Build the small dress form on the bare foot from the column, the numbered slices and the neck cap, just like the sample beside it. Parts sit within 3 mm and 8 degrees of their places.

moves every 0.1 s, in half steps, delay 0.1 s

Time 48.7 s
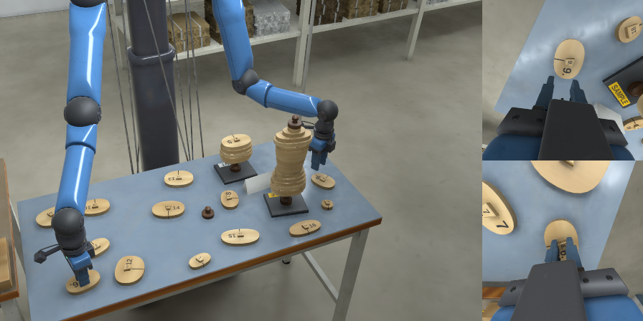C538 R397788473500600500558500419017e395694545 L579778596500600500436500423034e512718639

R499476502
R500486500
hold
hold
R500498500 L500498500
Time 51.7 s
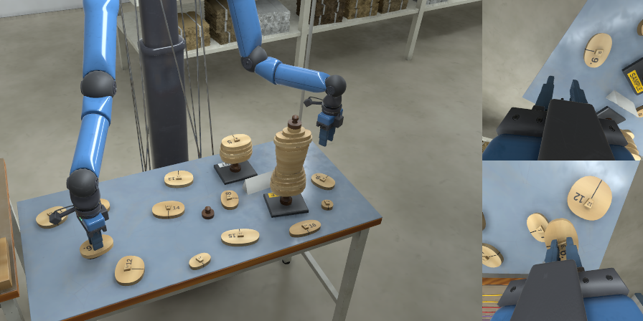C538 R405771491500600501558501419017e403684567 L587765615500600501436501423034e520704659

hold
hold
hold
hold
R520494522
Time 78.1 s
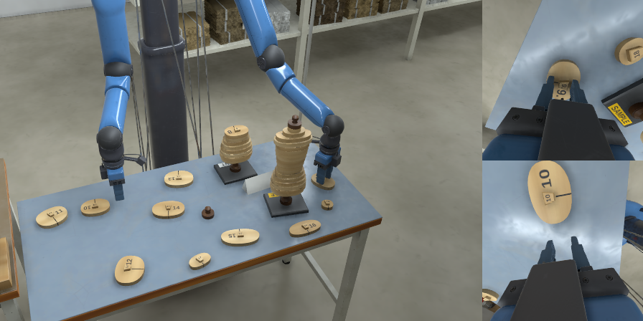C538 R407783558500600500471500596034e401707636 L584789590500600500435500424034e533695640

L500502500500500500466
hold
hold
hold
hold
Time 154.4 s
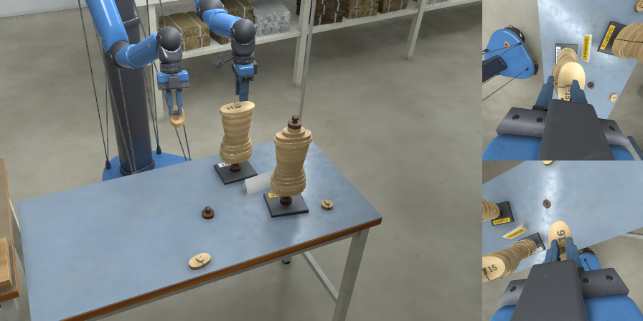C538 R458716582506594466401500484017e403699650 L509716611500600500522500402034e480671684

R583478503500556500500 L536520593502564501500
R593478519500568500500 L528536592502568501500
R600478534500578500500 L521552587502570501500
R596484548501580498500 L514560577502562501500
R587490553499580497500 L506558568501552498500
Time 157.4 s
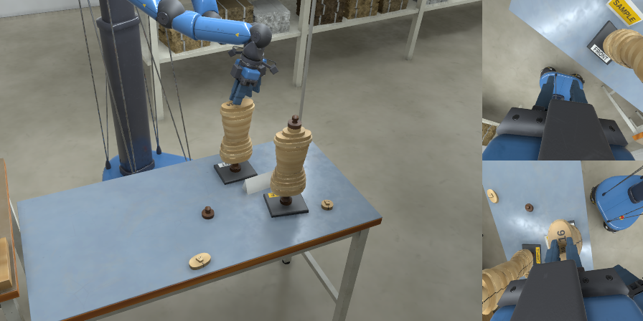C538 R503716601469594486461500592017e448658643 L519734647500600500434500425034e477695712

hold
hold
hold
R500496500500500500507
R500486500
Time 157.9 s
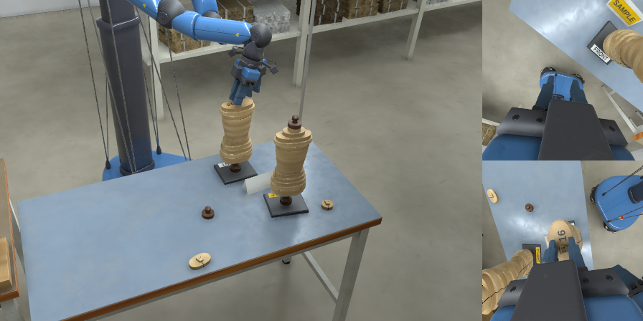C538 R503716601469594486461500592024e448658643 L519734647500600500434500425034e477695712

R497476497500498500500
R484480484501496496500
R470492471504494495500
R452502456504490493500
R439508443505488491500
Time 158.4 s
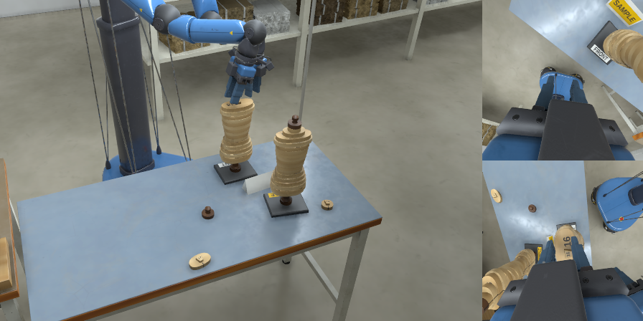C538 R498712597472595487457500590034e445663641 L519734647500600500434500425034e477695712

R423518434505488491500
R410522429505490491500
R399524430506490489500
R394526432506490489500
R391528437506492489500
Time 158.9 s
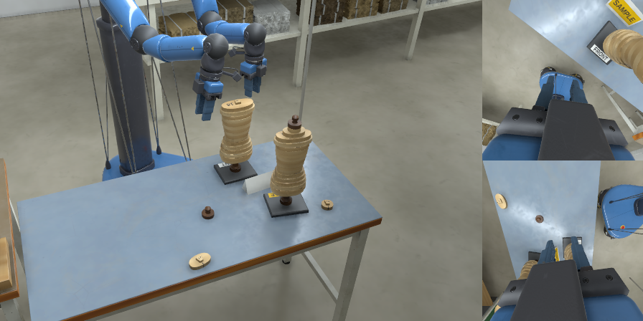C538 R474718577483598489447500585034e427678635 L519734647500600500434500425034e477695712

R387528440506494489500
R387530442507494492500
R386532444507494492500
R385532446505496491500
R385534448504496493500
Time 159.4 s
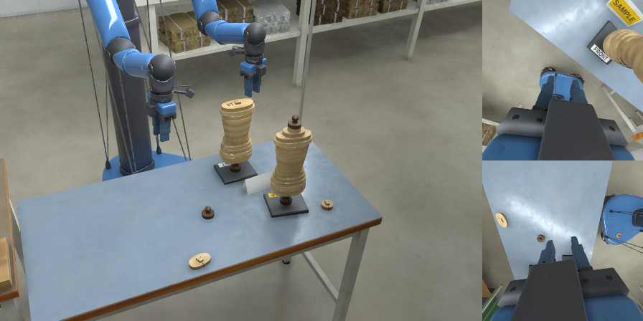C538 R443726561493600495442500582034e407687629 L519734647500600500434500425034e477695712

R387536448504498493500
R390536452504498495500
R401534455503498497500
R419528464503500497500
R446518477501500498500
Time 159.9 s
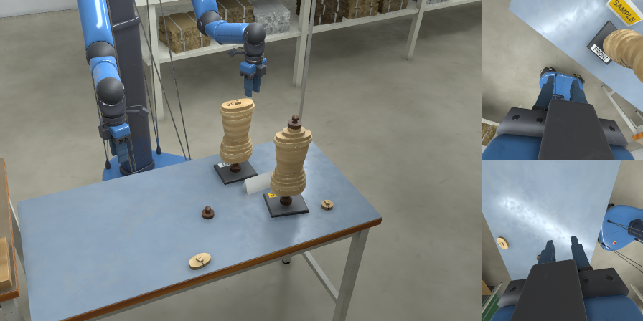C538 R413736547499600500440500580034e392688624 L519734647500600500434500425034e477695712

R472508488
R489502496
hold
hold
hold
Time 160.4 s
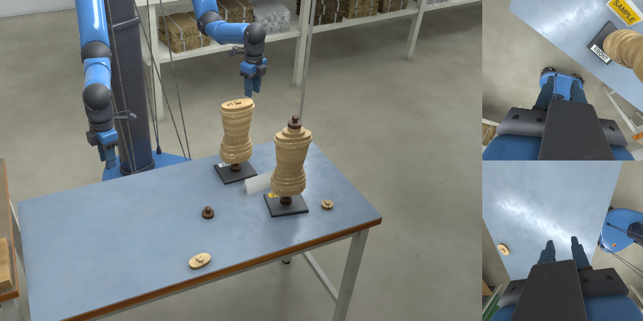C538 R407738544500600500440500580034e388688622 L519734647500600500434500425034e477695712

hold
B501500500
B504501500
B508502500
B511502500
B513502500
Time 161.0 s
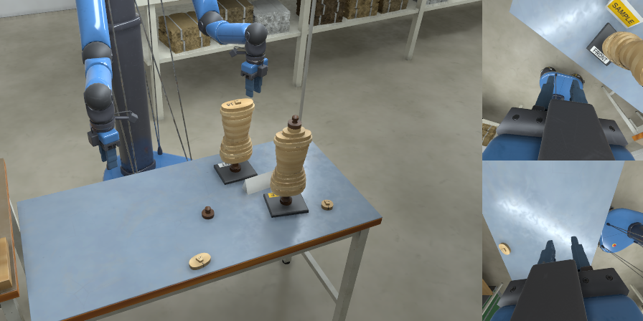C538 R409738543500600500440500580034e390688621 L520734646500600500434500425034e479695711

B516503500
B519504500
B522504500
B524505500
B526505500
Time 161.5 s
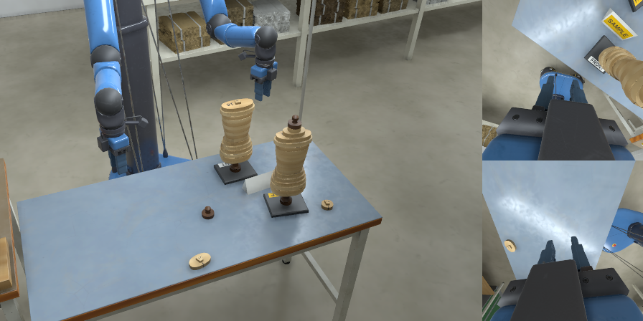C538 R418738537500600500440500580034e398688615 L529734639500600500434500425034e487695706

B528505500
B530506500
B531506500
B532506500
B533507500
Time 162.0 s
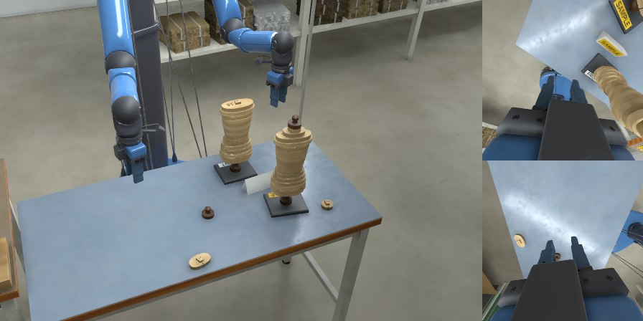C538 R431738527500600500440500580034e411688606 L543734629500600500434500425034e500695696

B534507500
B534506501
B534506501
B535507500
B534507499
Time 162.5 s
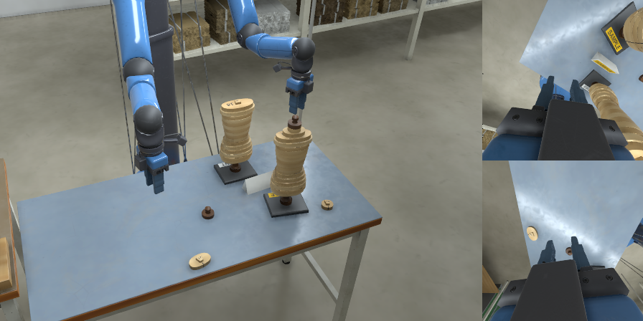C538 R448738516500600500440500580034e427688594 L559734618500600500434500425034e516695685

B533506500
B532506500
B531506500
B529506500
B528506500
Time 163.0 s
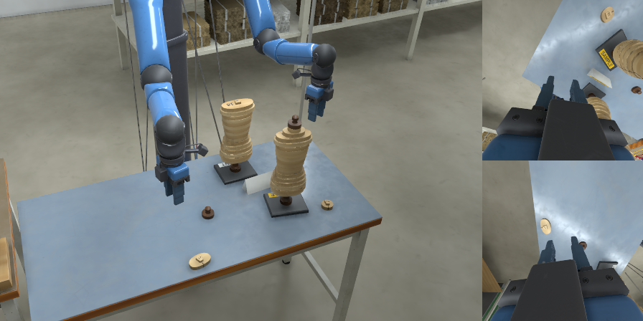C538 R463738505500600500440500580034e442688584 L574734608500600500434500425034e531695674

B526505500
B524504500
B521504500
B519504500
B516503500
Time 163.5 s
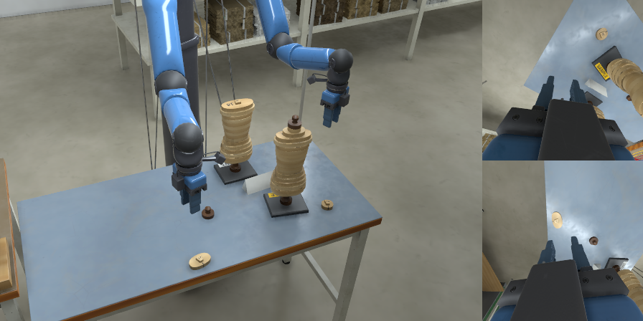C538 R474738497500600500440500580034e454688575 L585735600500600500434500425034e543695666

B513502500
B510502500
B508502500
hold
B501500500
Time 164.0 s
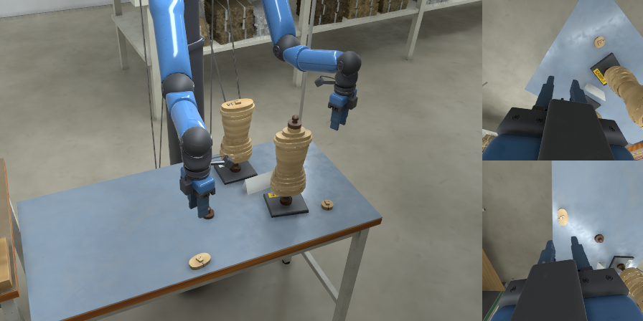C538 R479738494500600500440500580034e460688571 L590734596500600500434500425034e549695662

hold
hold
hold
hold
hold
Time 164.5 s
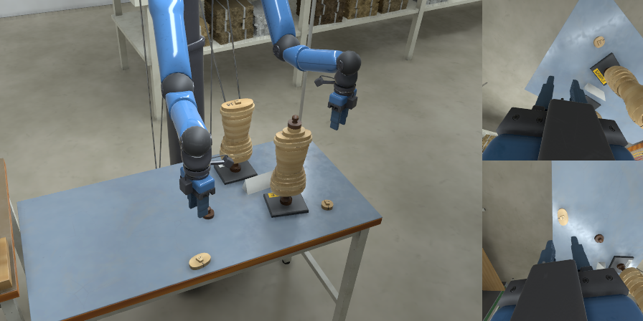C538 R479738494500600500440500580034e460688571 L590734596500600500434500425034e549695662

R500504500 L500504500
R499512502e500512500 L499512502e500512500
R499524502e500528500 L499524502e500526500
R500534500e500538500 L500534500e500538500
R501542498e500540500 L501542498e500542500
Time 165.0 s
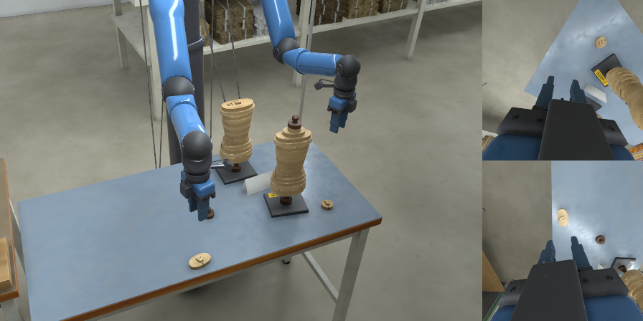C538 R479742494500600500440500580034e460691571 L590739596500600500434500425034e549698662

R500552500e500542500 L501552498e499542502
R500548500e499540502 L500548500e499542502
R499538502e500540500 L499538502e500540500
R500536500e500540500 L499536502e500540500
R499540502e500540500 L499538502e500540500
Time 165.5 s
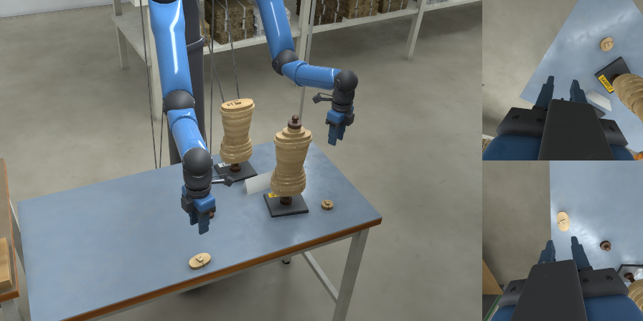C538 R479755494500600500440500580034e460702571 L590751596500600500434500425034e549709662

R500540500e500540500 L500540500e500540500
R500540500e500540500 L500542500e500540500
R500536500e500540500 L500538500e500540500
R500536500e500540500 L500536500e501540498
R500540500e500540500 L500538500e500540500
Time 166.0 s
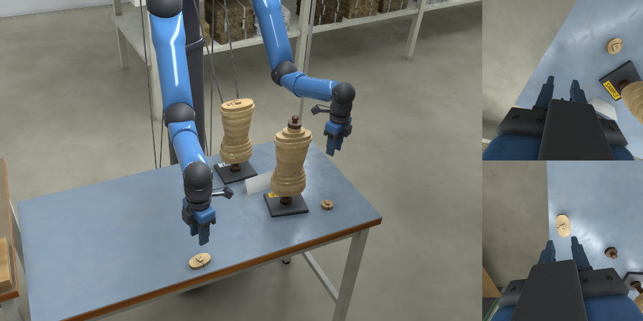C538 R479766494500600500440500580034e460713571 L590763596500600500434500425034e549721662

R499540502e500540500 L500540500e500540500
R500538500e500540500 L500538500e500540500
R500538500e500540500 L500538500e500540500
R500538500e500540500 L500538500e500540500
R500536500e500540500 L500536500e500540500
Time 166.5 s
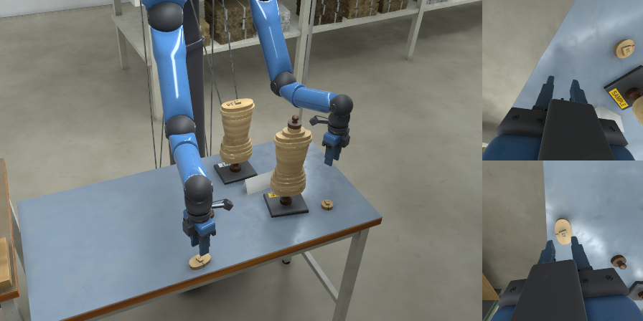C538 R479778494500600500440500580034e460725571 L590774596500600500434500425034e549732662

R500528500e500540500 L500528500e501538498
R499516502e500528500 L500516500e501526498
R499506502 L499506502
hold
hold
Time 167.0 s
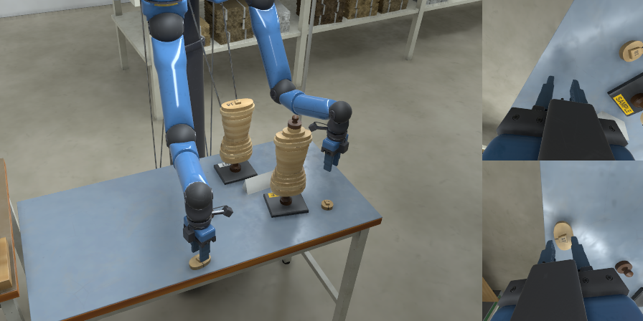C538 R479783494500600500440500580034e460733571 L590779596500600500434500425034e549740661

hold
hold
R500516500
R497530501
R497530501
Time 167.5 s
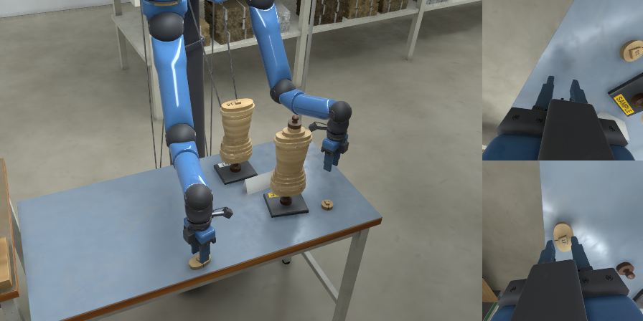C538 R479785494500600500440500580034e460733571 L590779596500600500434500425034e549740662

R500520500500500500466
R500510500
hold
R499502502
hold
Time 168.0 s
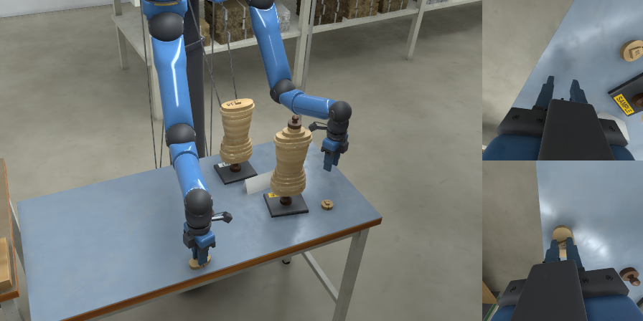C538 R479789494500600500440500580017e460733571 L590779596500600500434500425034e549740662

hold
R500500500
R500490500
R503478503 L499500497500504500500
R523472519 L498500489500520500500
R547472535 L496500480500540500500
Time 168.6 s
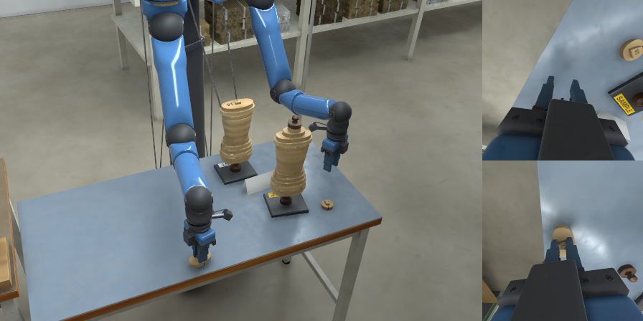C538 R480786495500600500440500580017e460733572 L590779596500600500432500427034e549740662

R568474549 L495502471500560500500
R579478559 L494504462500576500500
R584482563 L493504453500588500500
R584486563 L490506448500596500500
R576488556 L489504446500600500500
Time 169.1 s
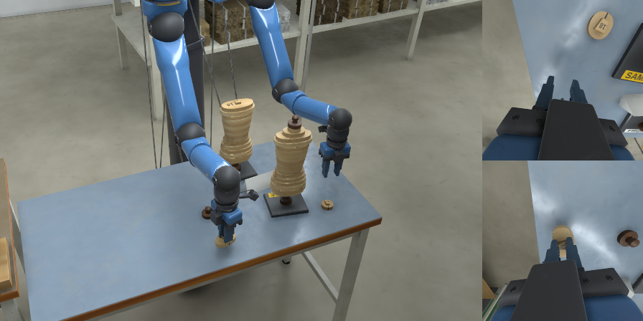C538 R500780510499600499440500580017e466737580 L588780585500600501401500487034e550736655

R564490547 L490504442498602499500
R542494531 L489504439497604501500
R522496516 L489504441500604500500
R508498507 L489504441500604500500
L489506446498600499500
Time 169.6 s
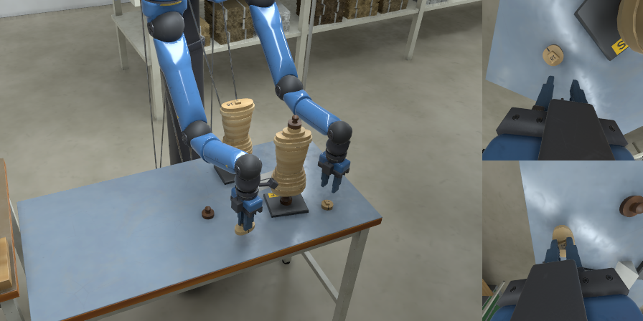C538 R513778519499600500440500580017e472738585 L585782569500600501436499577034e552725642

L490504454498590499500
L493502464500576500500
L496500475498550499500
L496500486498526499500
hold
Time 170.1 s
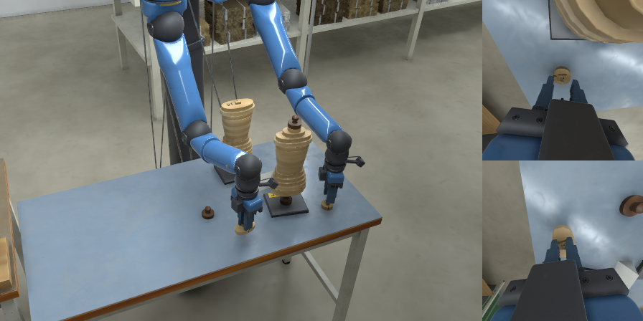C538 R512778519500600500440500580017e472739585 L584783559500600500499500600034e553713632

L500498500500502500500
hold
hold
L501514498498498499500
L501528498498496499500
L500528500499496502500
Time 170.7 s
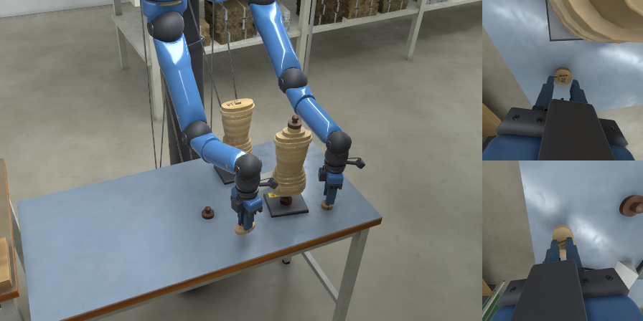C538 R512778519500600500440500580017e472739585 L584784558500600500501500600034e553712631

L500520500499498502466
L499510502500500500500
hold
hold
hold
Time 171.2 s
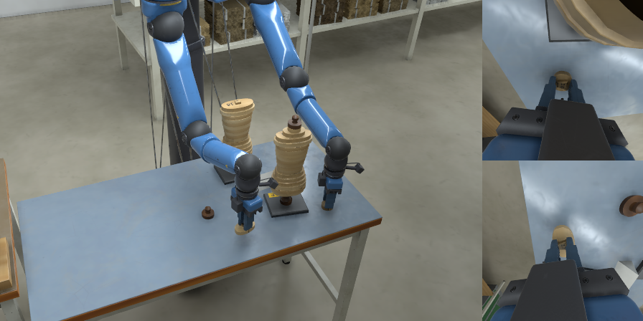C538 R512778519500600500440500580017e472738585 L584789558500600500499500600020e554710630

L500502500
L500500500
L500490500
L500476500500496500500
L503462497500480500500
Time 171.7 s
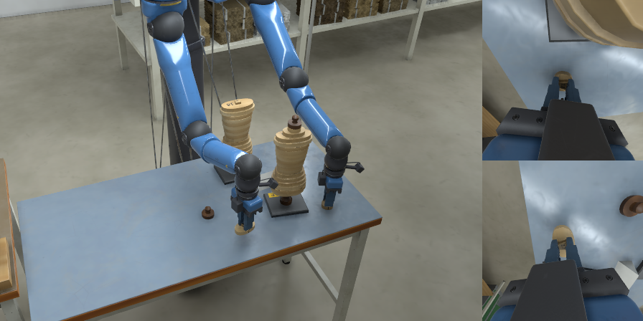C538 R512778519500600500440500580017e472739585 L584787558500600500499500600017e554711630

R500498500 L506456496500462500500
L507450492500444500500
L508446490500428500500
L508440488500416500500
L509436486502408501500
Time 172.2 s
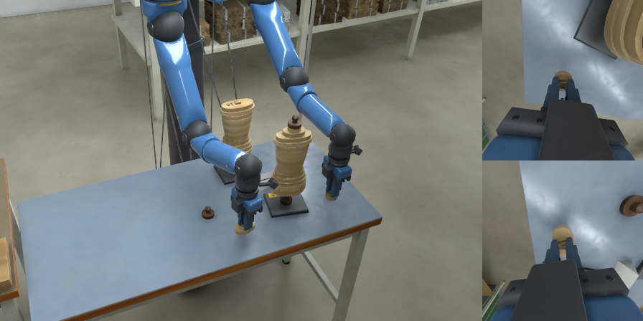C538 R512778519500600500440500580017e472738585 L585774556500600500450501587017e554710630

L507432486502402501500
L508430484500398500500
L506428483500398500500
L505426480499396502500
L503428480499396502500
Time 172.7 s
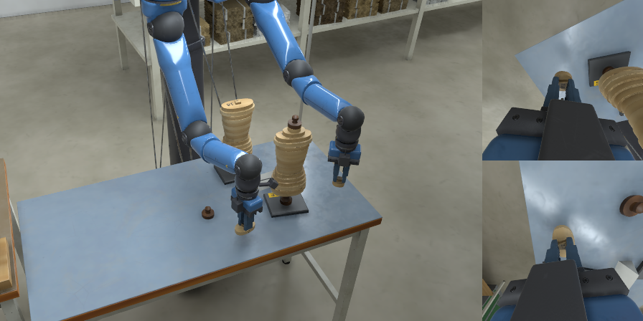C538 R512778519500600500440500580017e472738585 L587754551500600500400500508017e556701625

L500430481500396500500
L494430481500396500500
L491432484500398500500
L487436483500398500500
L482442485500396500500
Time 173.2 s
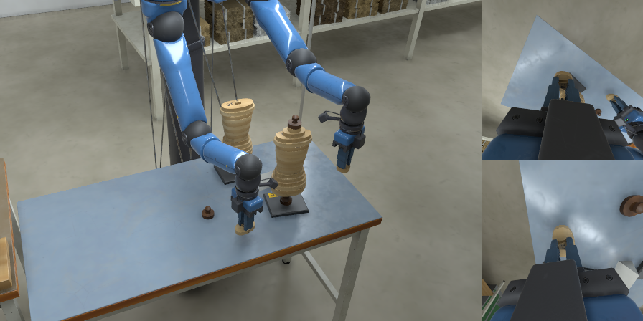C538 R512778519500600500440500580017e472738585 L586735546500600500439500421017e557689620

L479446488500396500500
L474452491499398502500
L471460492499402502500
L472466495500410500500
L473472497500424500500
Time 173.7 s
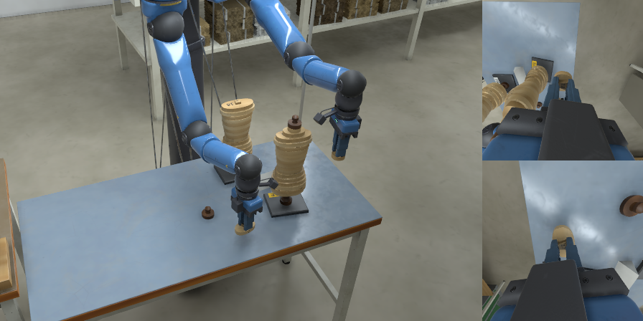C538 R512778519500600500440500580017e472738585 L580722543500600500531500405017e554681617

L477480499500438500500
L485488499500458500500
L494494500500478500500
hold
hold
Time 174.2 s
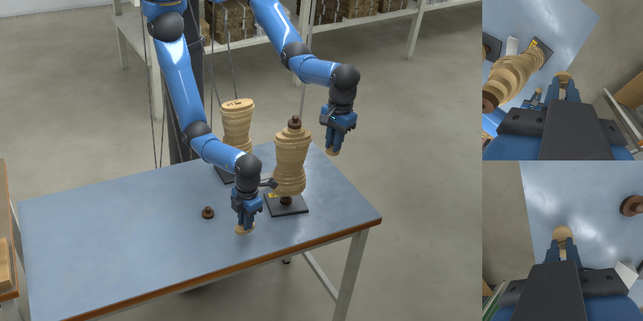C538 R512778519500600500440500580017e472738585 L575718542500600500568500426017e552681616

L500498500500500500500
R500492500e500494500 L498490499e500490500
R500478500e500480500 L498478499e500480500
R499464502e500466500 L499466502e500468500
R499452502e500458500 L499454502e500458500
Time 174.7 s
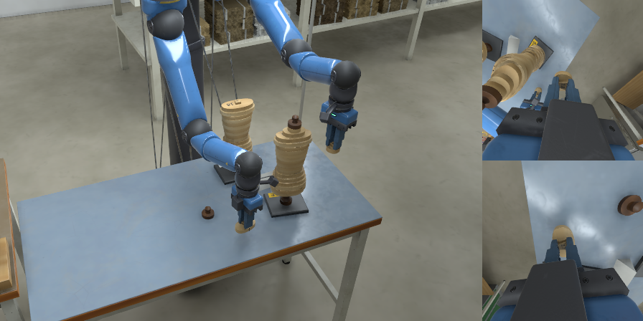C538 R513774519500600500440500580017e472736585 L575715542500600500568500426017e552678616

R499448502e501456498 L499448502e501452498
R500450500e501458498 L499450502e500454500
R500458500e500460500 L500458500e500460500
R500462500e500460500 L500462500e500460500
R500462500e500460500 L500460500e500460500
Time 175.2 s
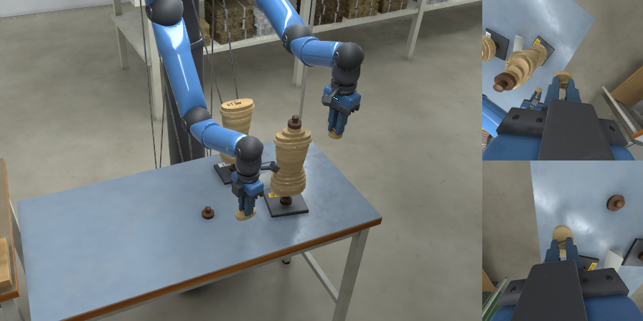C538 R512761519500600500440500580017e472725585 L575702542500600500568500426017e552666616

R500460500e500460500 L499458502e500460500
R499460502e500460500 L499460502e500460500
R499458502e500460500 L499460502e500460500
R500462500e500460500 L500464500e500462500
R500474500e499462502 L500474500e499468502
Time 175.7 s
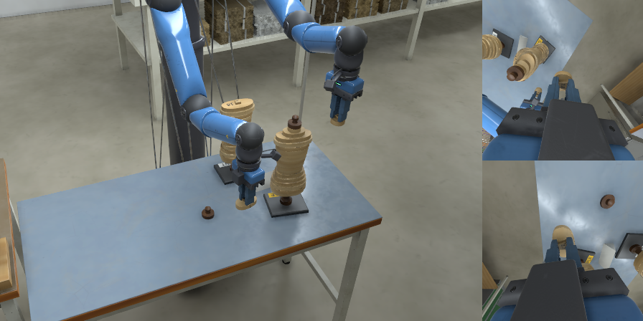C538 R512750519500600500440500580017e472714585 L575691542500600500568500426017e552655616

R500488500 L500488500
hold
hold
hold
hold
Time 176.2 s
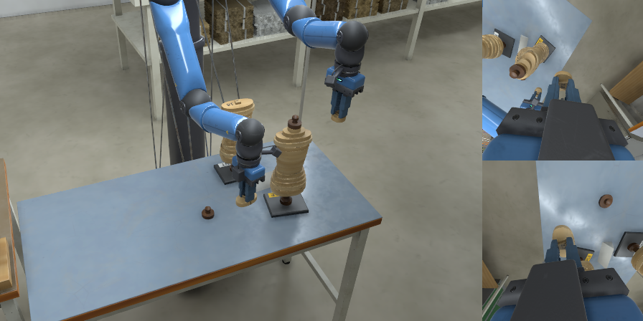C538 R513748519500600500440500580017e472709585 L575689542500600500568500426017e552651616

L499498502
B496498497
B488495492
B479491486
B472487480
B464483475
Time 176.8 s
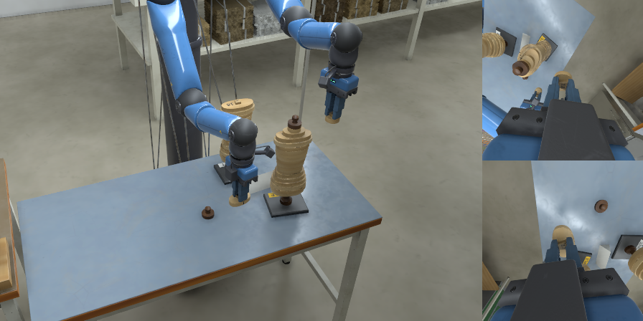C538 R505748520499600500442499582017e465709587 L569689541499600500566501425017e545651616

B457481470
B452479467
B450478465
B448477463
B446477462
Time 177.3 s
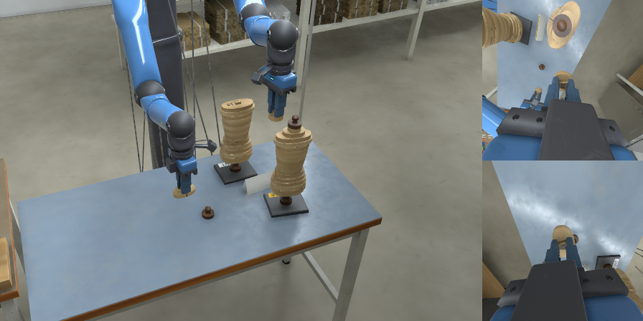C538 R461748528500600500452500588017e430709599 L526688542500600500556500417017e513651618

B447477463
B450478464
B453480467
B458482471
B466485476
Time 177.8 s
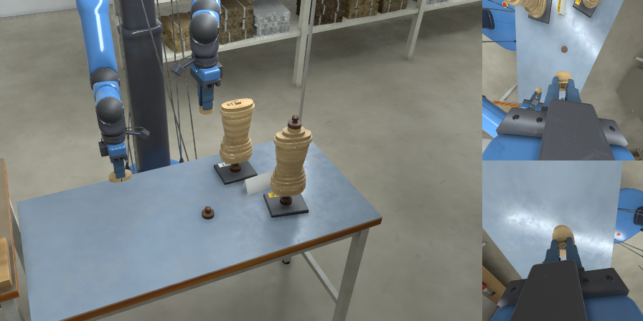C538 R411748545500600500465500594017e391709619 L477688549500600500544500410017e476651626

B473488481
B481491486
B490495492
hold
hold
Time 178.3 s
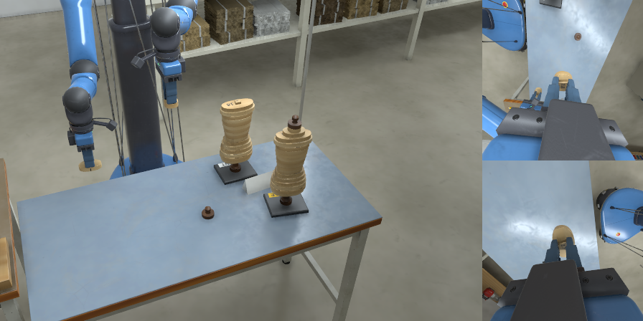C538 R389748555500600500471500596017e373709631 L455688555500600500538500408017e459651632

hold
hold
hold
hold
hold
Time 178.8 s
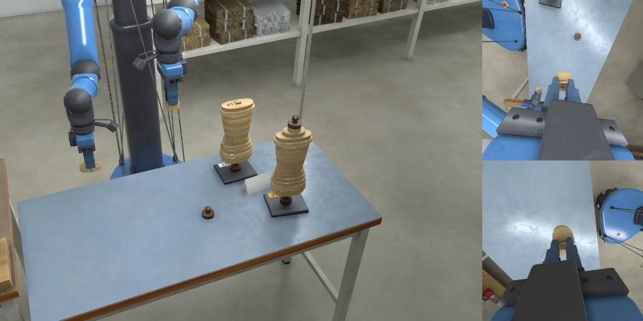C538 R390748554499600500471500596017e374709630 L457689555500600500538500408017e459651632

hold
hold
hold
R531488502500488500500 L532506505
R564478503500476500500 L568512511
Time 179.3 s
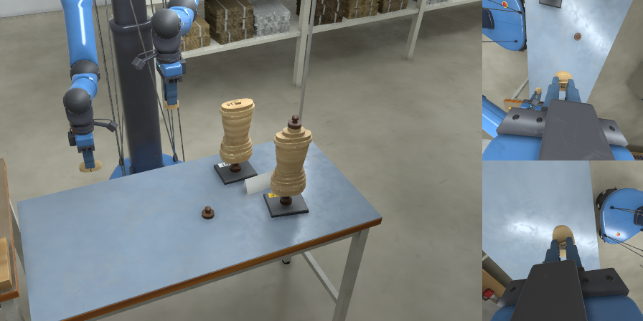C538 R389748554500600500471500596017e374709630 L456689555500600500538500408017e459651632

R594470505500464500500 L599518515
R612464507500452500500 L617522517
R623460506500442500500 L626524520
R626458509500434500500 L629524525
R624456513501424498500 L627520531
